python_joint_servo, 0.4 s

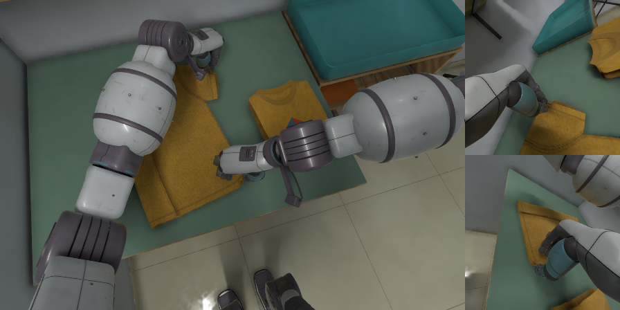R joints 57 56 -92 130 23 -48 36, 400 -76 42, 4 -4 -100, 60 80 -1, 32, tips 21 32 153, 30 84 155, 6 83 154. L joints 49 8 -45 75 43 -56 -27, 752 -139 55, 16 -4 -99, -46 88 -11, 0, tips 21 -48 154, 27 -65 155, 6 -59 154. Torso joints 553. Base. Camera 212 43 721, 34 -17 -93, -42 -91 2
right.servo_j([0.996, 0.975, -1.602, 2.264, 0.398, -0.830, 0.630])
right.gripper.move(0.032)
right.move_thumb(0.021, 0.032, 0.153)
right.move_index(0.030, 0.084, 0.155)
right.move_middle(0.006, 0.083, 0.154)
left.servo_j([0.856, 0.139, -0.787, 1.306, 0.754, -0.984, -0.468])
left.gripper.move(0.000)
left.move_thumb(0.021, -0.048, 0.154)
left.move_index(0.027, -0.065, 0.155)
left.move_middle(0.006, -0.059, 0.154)
torso.move(0.553)
base.move(0.000, 0.000, 0.000)

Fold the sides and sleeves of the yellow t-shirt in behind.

right.servo_j([0.997, 0.988, -1.597, 2.255, 0.431, -0.798, 0.634])
right.gripper.move(0.034)
right.move_thumb(0.021, 0.030, 0.153)
right.move_middle(0.006, 0.085, 0.154)
left.move_thumb(0.024, -0.077, 0.142)
left.move_index(0.029, -0.043, 0.147)
left.move_middle(0.007, -0.051, 0.149)
